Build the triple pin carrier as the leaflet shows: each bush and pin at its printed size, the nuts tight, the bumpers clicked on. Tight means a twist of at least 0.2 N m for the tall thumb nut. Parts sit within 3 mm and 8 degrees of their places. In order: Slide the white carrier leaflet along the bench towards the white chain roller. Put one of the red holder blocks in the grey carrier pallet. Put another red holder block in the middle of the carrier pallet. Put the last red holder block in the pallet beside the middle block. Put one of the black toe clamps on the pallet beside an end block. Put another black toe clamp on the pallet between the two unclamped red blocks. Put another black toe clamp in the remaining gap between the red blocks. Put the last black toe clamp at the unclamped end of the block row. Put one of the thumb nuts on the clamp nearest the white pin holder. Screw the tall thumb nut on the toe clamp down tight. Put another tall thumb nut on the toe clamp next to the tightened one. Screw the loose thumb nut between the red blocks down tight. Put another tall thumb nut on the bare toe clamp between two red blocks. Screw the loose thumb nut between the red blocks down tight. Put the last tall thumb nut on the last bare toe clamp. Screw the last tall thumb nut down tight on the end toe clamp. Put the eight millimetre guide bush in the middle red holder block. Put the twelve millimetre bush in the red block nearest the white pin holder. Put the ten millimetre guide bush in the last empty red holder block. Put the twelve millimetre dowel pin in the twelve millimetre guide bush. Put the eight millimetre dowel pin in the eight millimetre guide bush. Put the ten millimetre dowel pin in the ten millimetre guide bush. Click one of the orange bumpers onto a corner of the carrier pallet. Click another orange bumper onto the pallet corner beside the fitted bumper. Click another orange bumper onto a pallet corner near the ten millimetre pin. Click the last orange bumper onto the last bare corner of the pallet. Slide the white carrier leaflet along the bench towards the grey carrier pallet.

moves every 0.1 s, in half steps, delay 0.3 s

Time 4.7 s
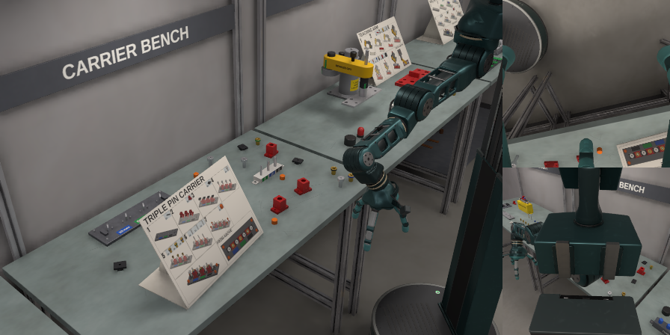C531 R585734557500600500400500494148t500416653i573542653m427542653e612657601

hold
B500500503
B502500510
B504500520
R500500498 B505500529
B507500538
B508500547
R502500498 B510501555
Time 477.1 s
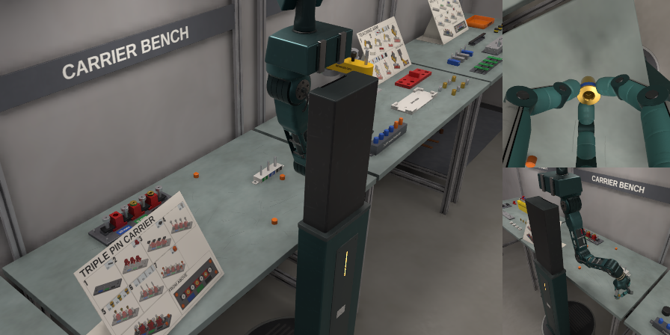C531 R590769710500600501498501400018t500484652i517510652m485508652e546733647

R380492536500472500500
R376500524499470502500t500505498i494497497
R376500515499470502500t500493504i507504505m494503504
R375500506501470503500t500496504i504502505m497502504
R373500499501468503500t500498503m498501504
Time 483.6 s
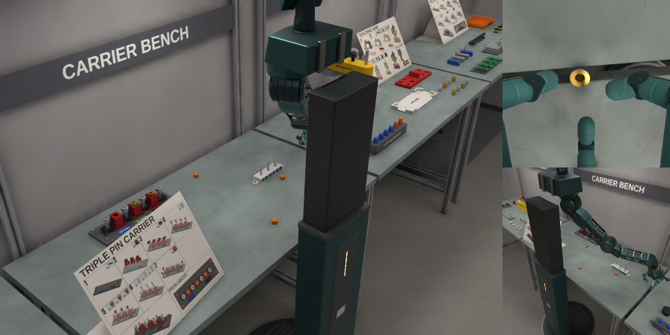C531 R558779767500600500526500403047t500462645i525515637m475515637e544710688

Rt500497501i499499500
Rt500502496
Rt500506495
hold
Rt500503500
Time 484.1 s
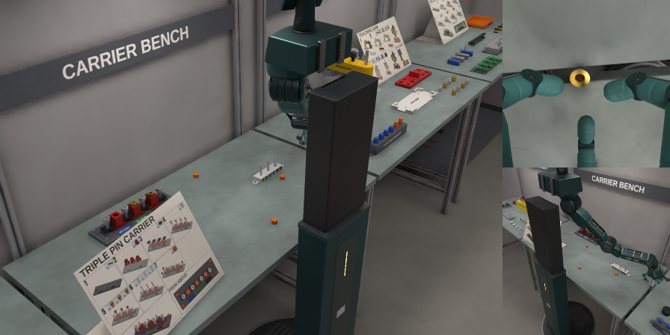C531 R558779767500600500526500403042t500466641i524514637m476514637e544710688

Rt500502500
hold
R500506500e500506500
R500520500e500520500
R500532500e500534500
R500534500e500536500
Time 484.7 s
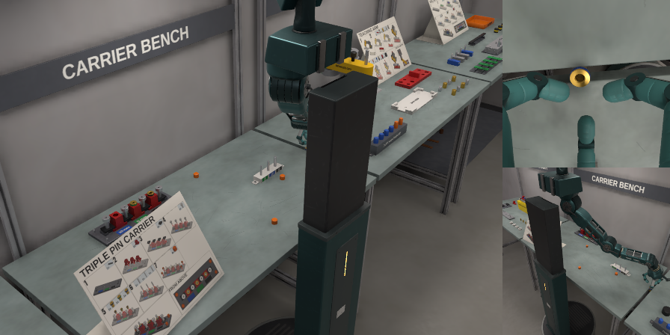C531 R558779767500600500526500403037t500473637i523513636m476514637e544710688

R500526500e500526500
Re500512500
hold
hold
hold
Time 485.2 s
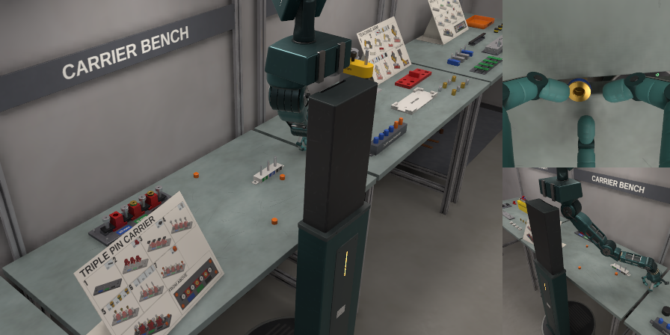C531 R558786767500600500526500403037t500473637i523513636m476514637e544717688

R496502509
R491504518
R492508514
R499514504
R500512500
R501508498502502501500
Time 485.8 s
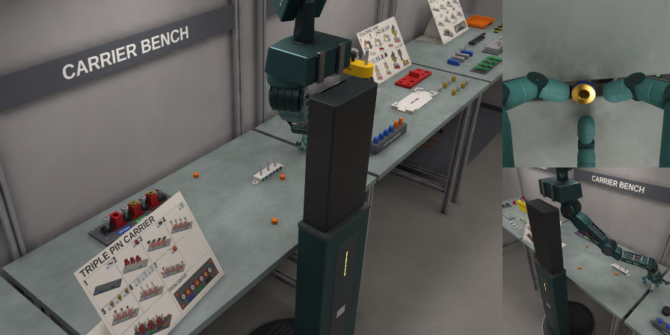C531 R557786769500600499526500403037t500473637i523513636m476514637e544714690

hold
R500502500500500500500
hold
Rt500505500i496498500m505497500
hold
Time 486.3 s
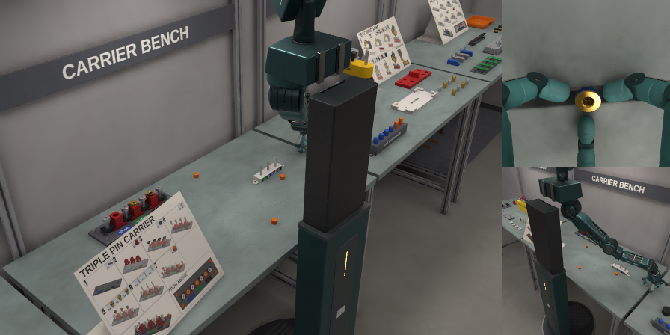C531 R557789769500600500525500403037t500473637i523513636m476514637e544713691

Ri496498500
Rt500503500i496498500m505497500
Rt500503500i496497500m505497500
Rt500503500i496497500m505497500
Rt500504500i499500500m501500500
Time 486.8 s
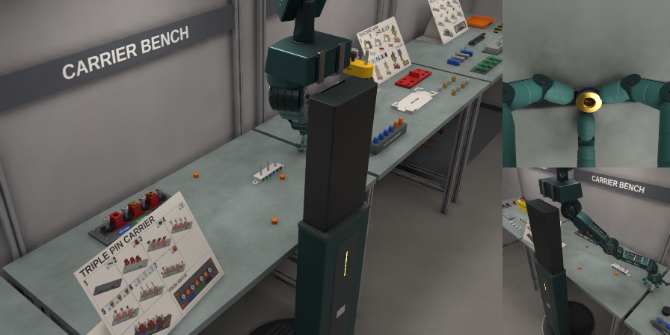C531 R557789769500600500526500403028t500478637i520511636m481511637e544713691

Rt500500499i498499498m502499498
Rt500501498i495497497m505497497
Rt500502497i495497496m506497496
Rt500502498i495497497m505497497
Ri496498498
Rt500502499
hold
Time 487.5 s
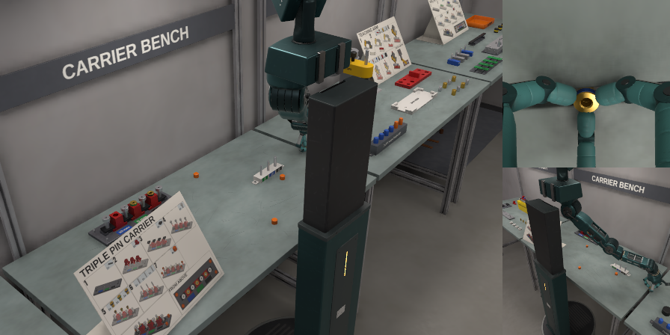C531 R557789769500600500526500403020t500480636i516509636m485509637e544713691

hold
R500492500
R500484500
R501482498
R501480498
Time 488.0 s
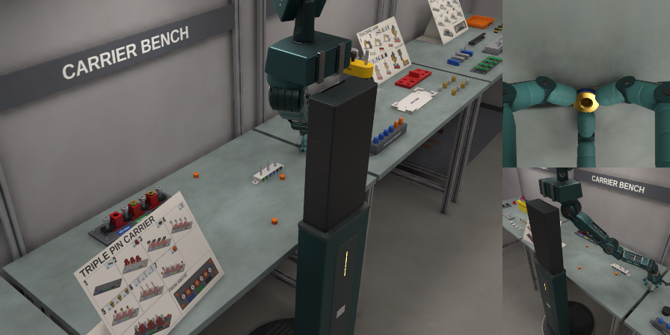C531 R557789769500600500526500403020t500480636i516509636m485509636e544713691

R500480500
R500482500
R500482500
R500482500
R498488499
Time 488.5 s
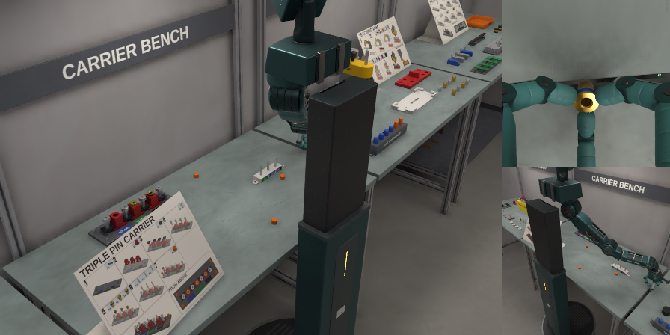C531 R557784769500600500526500403020t500480636i516509636m485509636e543715689

R498494499
hold
hold
hold
R500478500
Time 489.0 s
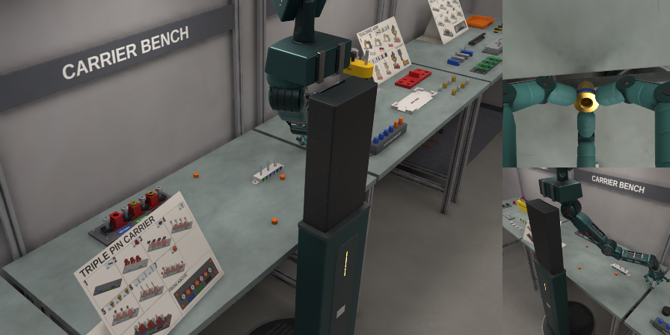C531 R557781769500600500526500403020t500480636i516509636m485509636e543716689

R500456500
R501444498
R501444498
R500462500500500500500
R500482500i496497497
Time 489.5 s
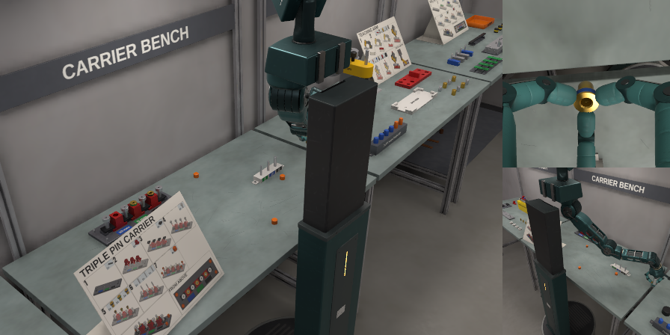C531 R557775769500600500526500403020t500480636i516509636m485509636e543716689

hold
hold
hold
R500494500
R500482500e500482500
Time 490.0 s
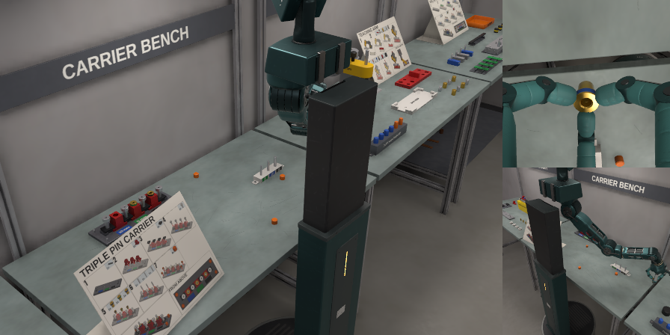C531 R557768769500600500526500403020t500480636i516509636m485509636e543716689

R500468500e500466500
R500464500e500462500
R498472499e500470500
R498486499e500484500
hold
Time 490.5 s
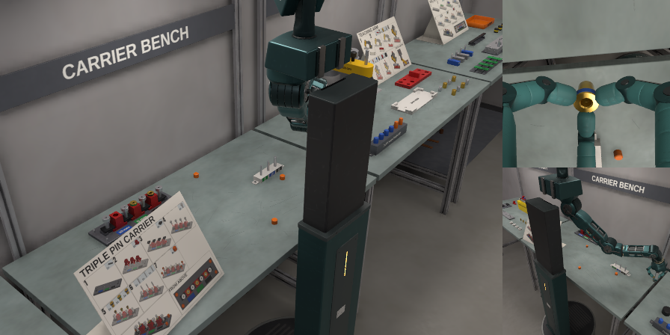C531 R557763769500600500526500403020t500480636i516509636m485509636e543712689

R500500500i496496497m504497497
Ri496496497m504497497
Ri496496497m504497497
R499498497i497496498m503497498
R483498493500498500500i497496498m503497498
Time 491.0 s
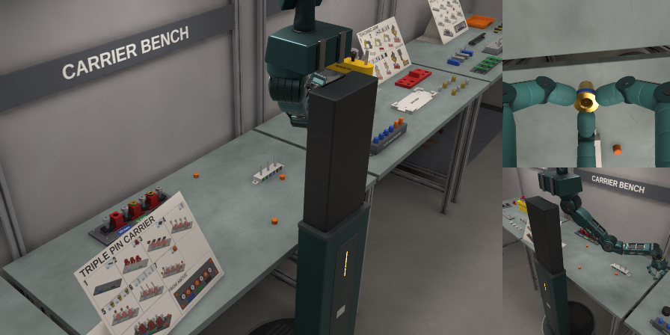C531 R557760769500600500526500403020t500480636i516509636m485509636e543708689

R463500485500494500500i497496498m503497498
R435500474500488500500i496496497m503497497
R409500464500484500500i496496497m503497497
R396500454500480500500i496496497m503497497
R387500448500478500500i497496497m503497498
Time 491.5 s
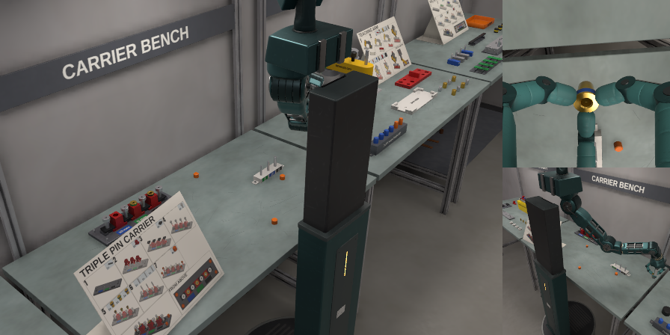C531 R549760766500600500530500405020t500480636i516509636m485509636e539713685

R386500446500478500500i497496497m503497498
R387500444500476500500i497496497m503497498
R387500442497474501500i497496498m503497498
R390500441497474501500i497496498m503497498
R391500439500474500500i497496498m503497498
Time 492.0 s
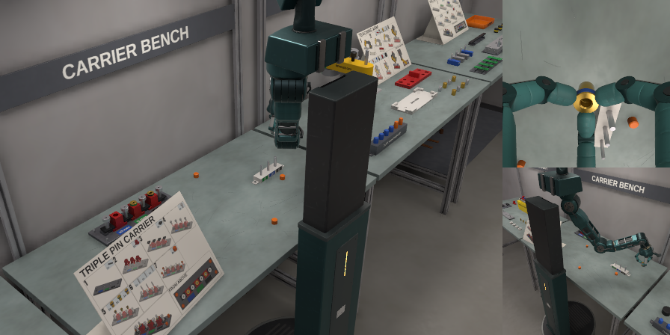C531 R521760754501600501547501412020t500480636i516509636m485509636e528722676

R390500436500472500500i497496498m503497498
R392500435499472502500i497496498m503497498
R394500432499472502500i497496498m503497498
R396500431498470499500i497496497m503497498
R397500429498468499500i497496497m503497498
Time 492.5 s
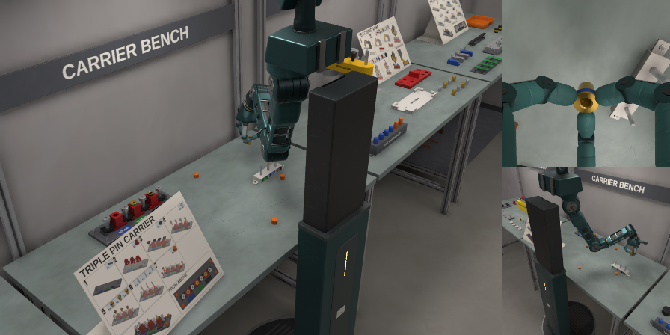C531 R491760737501600502568501427020t500480636i516509636m485509636e517729665

R398500427499468502500i497496497m503497498
R400500426499470502500i497496498m503497498
R401500424500470500500i497496498m503497498
R402500422500468500500i497496498m503497498
R405500421499468502500i497496498m503497498
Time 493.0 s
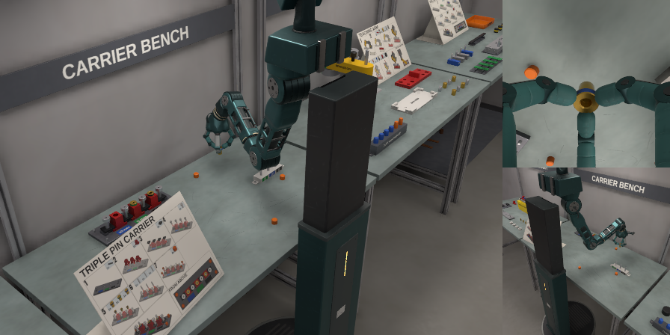C531 R462760717501600502587500450020t500480636i516509636m485509636e508731657

R406498417499470502500i497496498m503497498
R407498415500470500500i497496498m503497498
R408500413500470500500i497496498m503497498
R410500412497472501500t500503499i496498498m504497498
R413498411497472501500
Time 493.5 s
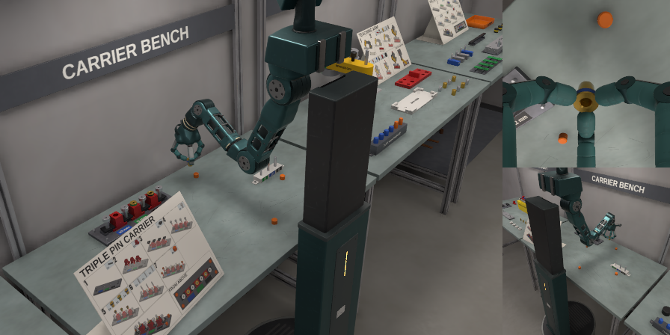C531 R435760694501600502597500478019t500481636i515509636m486508636e498730650

R413500409500472500500
R416500408500474500500
R417498406499476502500
R418498405499476502500
R420498403499476502500
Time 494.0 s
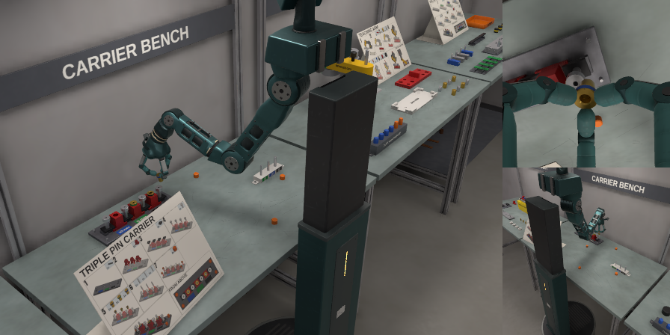C531 R410760670501600503600499505019t500481636i515509636m486508636e485726645

R423498402499478502500
R431500408500480500500
R438504417500482500500
R454518438499488502500
R473532461499492502500
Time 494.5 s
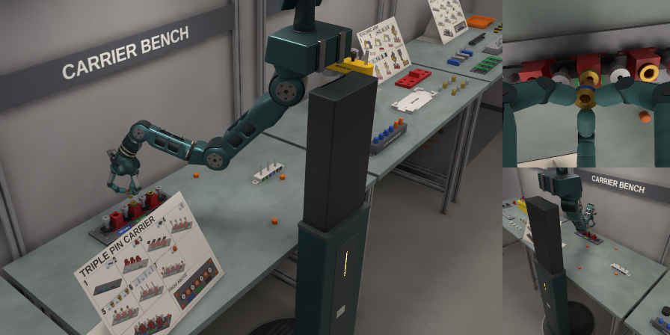C531 R387760640501600503596498529019t500481636i515509636m486508636e467715634

R488528482
R496512499
R501504503
R502500501499500502500
hold
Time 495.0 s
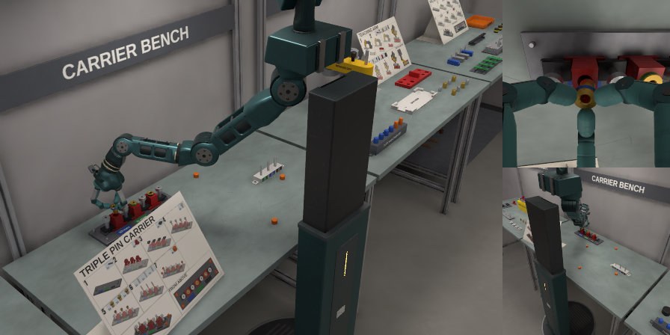C531 R379766630501600503593498536019t500481636i515509636m486508636e461709630

R500500500
R499500502499500502500
R502502501493500508500
R503506499488500514500
R504508501488500513500
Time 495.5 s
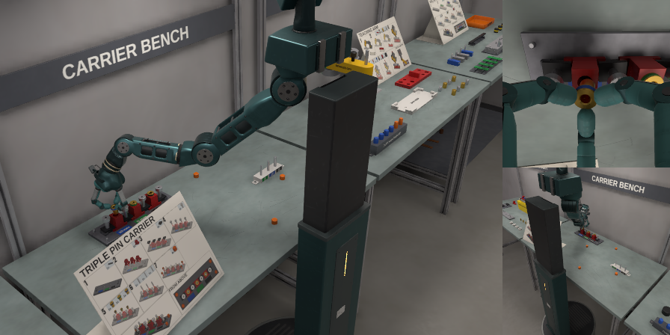C531 R379766630500600502593499536019t500481636i515509636m486508636e462710630

R502508501
R500510500
R501512498
R500512500
R500514500
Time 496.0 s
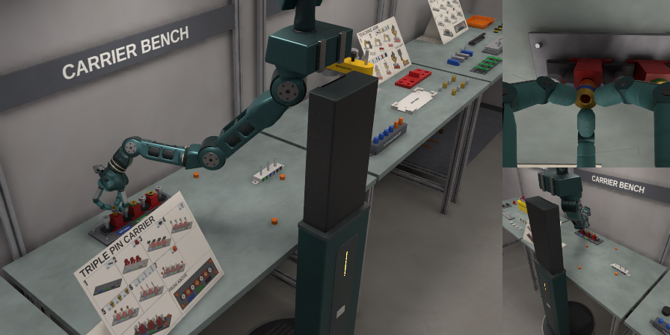C531 R380768630492600495593509535019t500481636i515509636m486508636e466714632

R500512500
R500510500
hold
R500502500
hold
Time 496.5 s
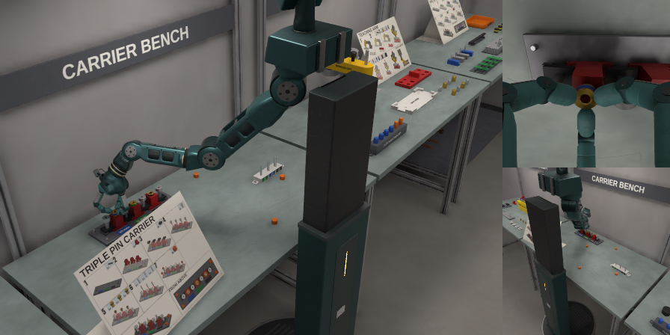C531 R379772630492600495593509535019t500481636i515509636m486508636e466714632

hold
Rt500502498i497498498
Rt500501499i499499499m502499499
Rt500499500i501500500m499500500
Rm499501500
Rt500498500i502501500m498501500
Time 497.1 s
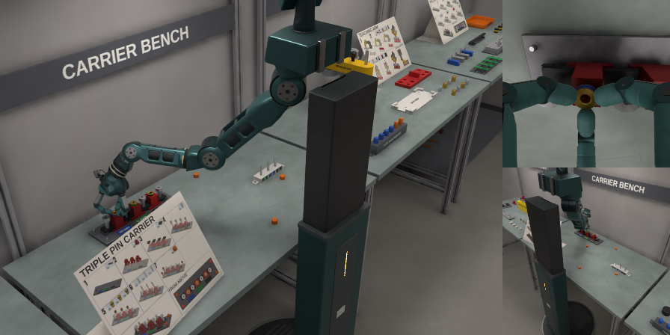C531 R379772630492600495593509535019t500481636i515509636m486508636e466714632

Rt500497500i503502500m495503500
hold
hold
hold
R500488500
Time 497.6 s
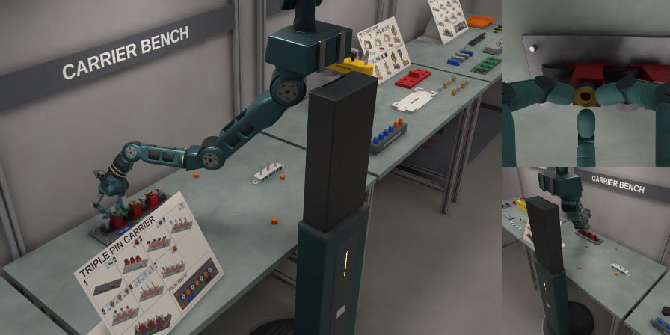C531 R379772630492600495593509535023t500479636i517510636m484509636e466714632

R500472500
R500462500505500493500
R500460500509500484500
R499472497508500486500
R499490497
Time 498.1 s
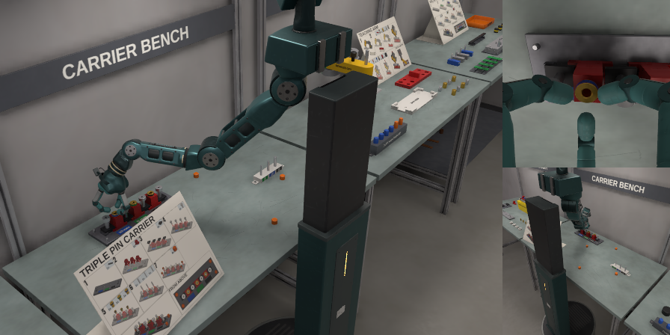C531 R379769630492600495593509535028t500477636i519511636m480511636e466714632

R500498500
hold
hold
hold
hold
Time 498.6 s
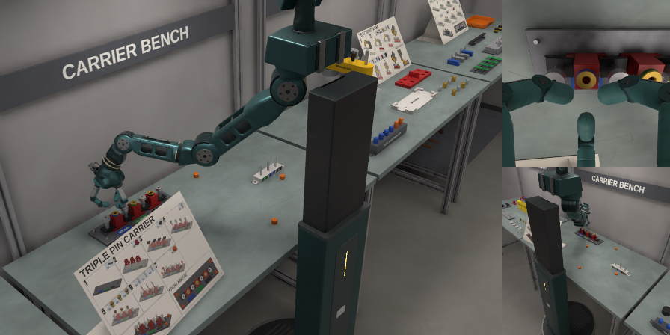C531 R379763630500600500593500536028t500477636i519511636m480511636e462710631

Rt500495505i505503505m496502505
Rt500482513i519511515m482511514
Rt500460517i538522518m462522517
Rt500452511i546527510m454526510
Rt500460503i532519502m468518502
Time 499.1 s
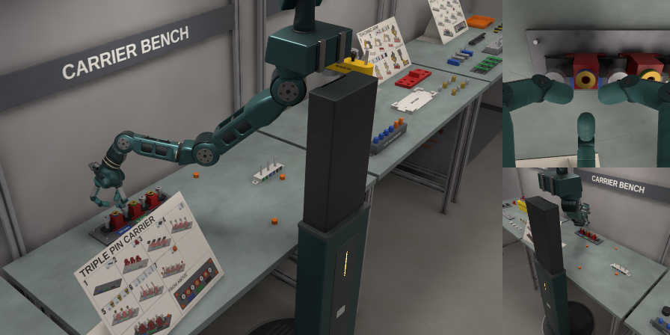C531 R379763630500600500593500535030t500476637i520511637m480512637e462710631

Rt500477498i519511497m482511497
Rm493504498
hold
hold
R510500517500502500500t500502500i499499500m501499500
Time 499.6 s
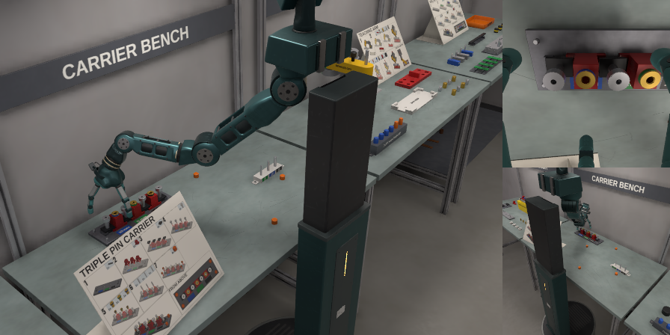C531 R379763630500600500593500535144t500419653i570540653m431540653e462710631

R524500538500504500500t500512500i494497500m506496500
R542500562500506500500t500513500i490494500m511494500
R556500581500508500500t500510500i490494500m510494500
R569500592500510500500t500506500i490495500m510494500
R577500598500512500500t500505500i490494500m510494500
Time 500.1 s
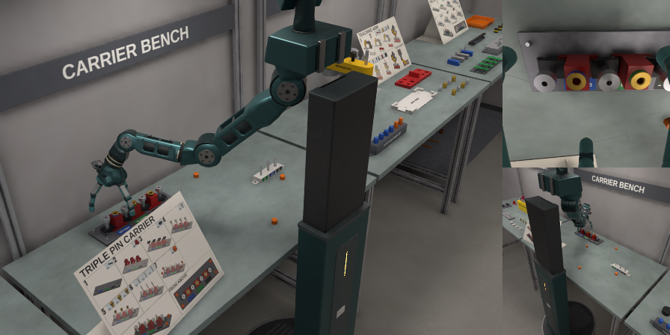C531 R383763635500600500594500534139t500424653i569540653m432539653e466714634

R582502597501512498500t500504500i490494500m510494500
R583502594501514498500t500505500i490494500m510494500
R587500591501514498500t500507500i490494500m510494500
R589500590501514498500t500508500i490494500m510494500
R592502587499516497500t500509500i490494500m510494500
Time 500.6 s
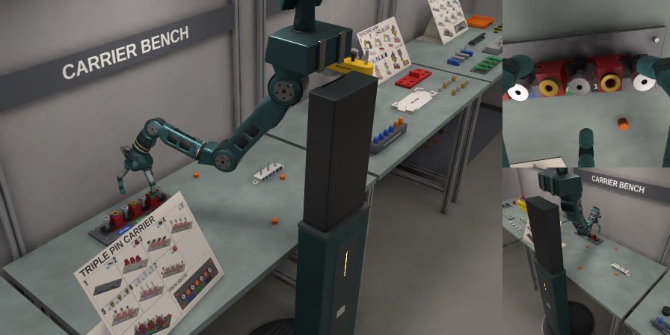C531 R401763659499600500597501525110t500434653i554531653m447531653e479723642

R595502581499518497500t500509500i490494500m510494500
R598500578501518498500t500509500i490494500m510494500
R600500574500518500500t500509500i489494500m511494500
R603500571500520500500t500512500i489494500m511494500
R604500569501520498500t500512500i489494500m511494500
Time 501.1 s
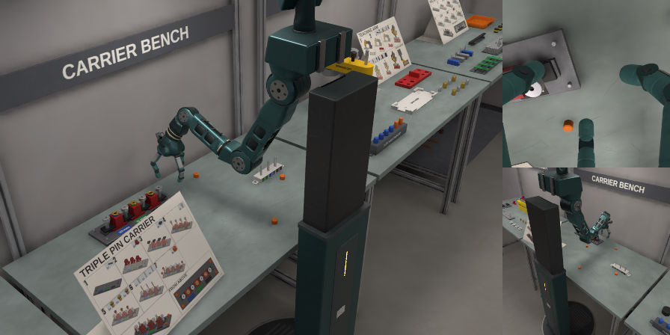C531 R429764685500600500600500508075t500447653i538522653m463521653e497730649

R607502567501522498500t500512500i489494500m511494500
R608500563501522498500t500513500i495497500m505497500
R610500559501522498500t500513500i495497500m505497500
R611500555501522498500t500512500
R615502551501522498500t500502499i493496498m506496498
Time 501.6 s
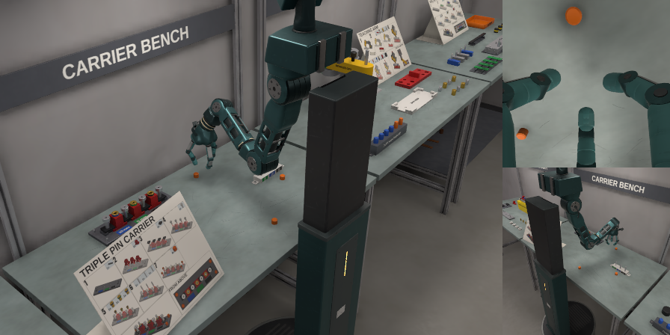C531 R455763703499600500600501490043t500463653i523513653m478513653e508733651

R617500547501522498500t500502500i498499500m501500500
R618500545501524498500t500503500
R617500541501524498500
R613500535501522498500
R607502530499518497500i501500500
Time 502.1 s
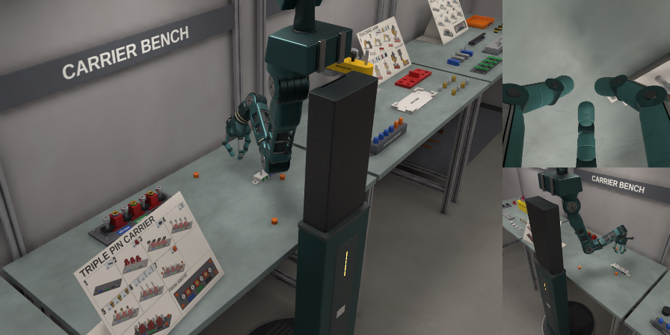C531 R490764719499600500595501467024t500477653i516510652m484509652e520733654

R582512522499514497500
R554520515501510498500
R527520507501506498500
R510516502
hold
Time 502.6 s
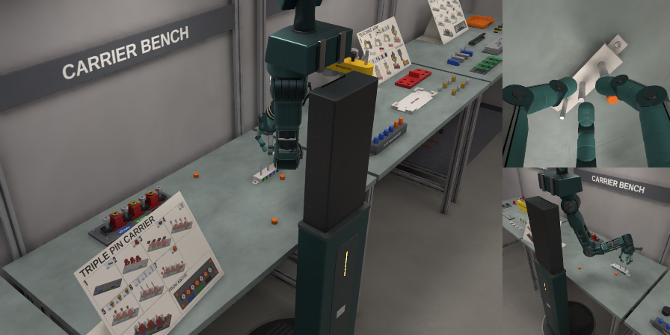C531 R517765727499600500587501451023t500480653i518510653m483510653e528732657

hold
R498500499
hold
hold
hold
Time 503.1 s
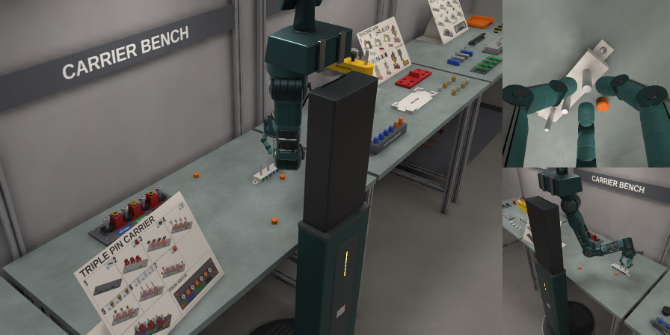C531 R520768727500600500586500450024t500480653i518510653m483510653e529733657

R499510497
R499520497t500503500i497498500m503498500
R501526498t500505500i495497500m505497500
R500524500t500505500i495497500
R500516500t500505500i495497500m505497500
Rt500505500i495497500m505497500
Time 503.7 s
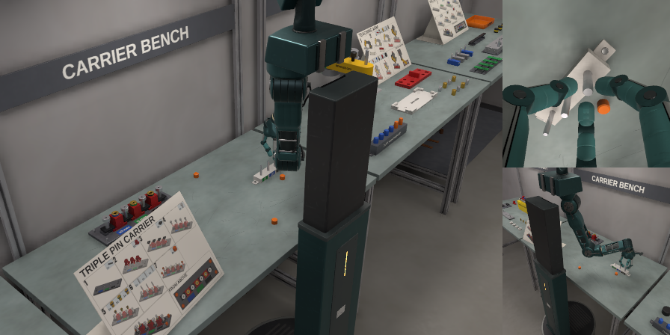C531 R519771727500600500586500450021t500482653i516509653m484509653e528733656

Rt500505500i494497500m505497500
Rt500501500i497498499m502499499
Rt500505497i491495495m508495495
Rt500510494i485492490m514492490
R500498500t500514492i482490488m518490488
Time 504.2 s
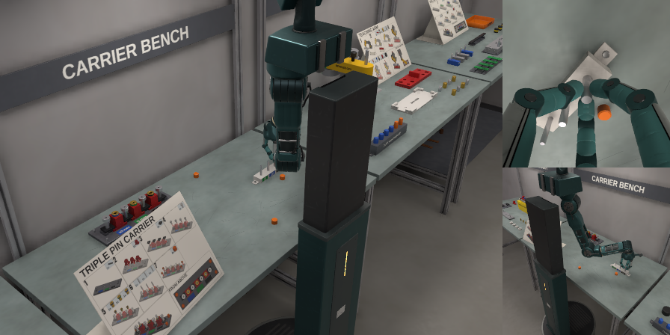C531 R520774727500600500586500450009t500488653i511506654m489506654e528733655

R500480500t500513493
R496456499
R485430494500496500500
R470416488500490500500
R442430479500482500500
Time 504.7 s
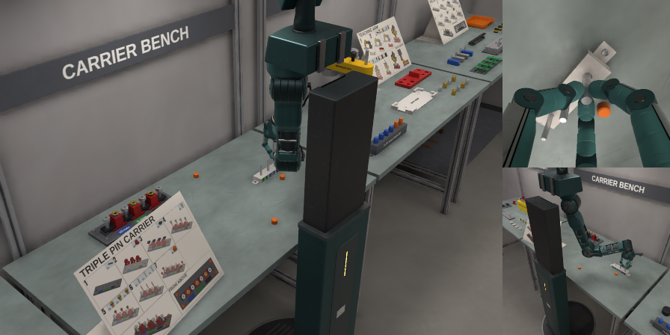C531 R519771727500600500586500450006t500489652i510506653m490506652e528733655

R416456468500476500500
R396478458500470500500
R386492452498466499500
R385500449497464501500
R386502446499462502500
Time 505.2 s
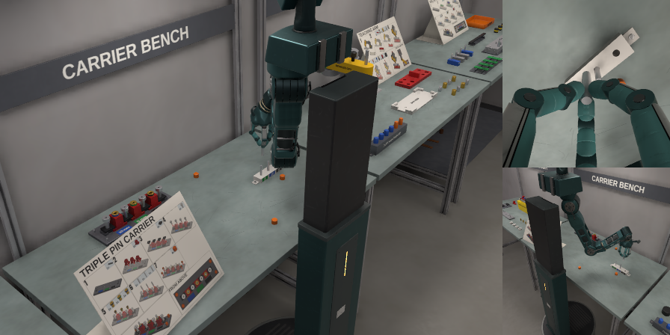C531 R504754721500600501593500464006t500489652i510506653m490506652e525732659

R389500445499462502500
R389500445499464502500
R387500442499464502500
R389500438499464502500
R390498436499466502500
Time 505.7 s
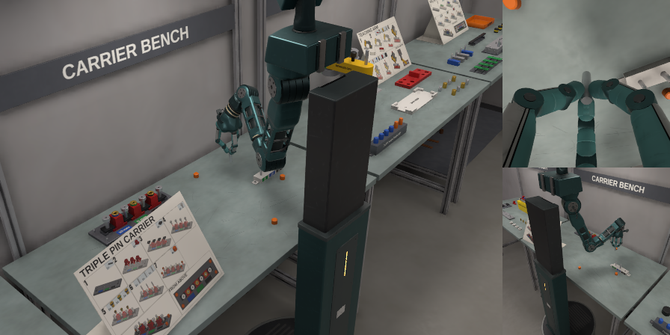C531 R473754707500600500600500498006t500489652i510506653m490506652e513732656

R392500435499466502500
R393500433499468502500
R396500432499470502500
R396498431499470502500
R397498429499472502500
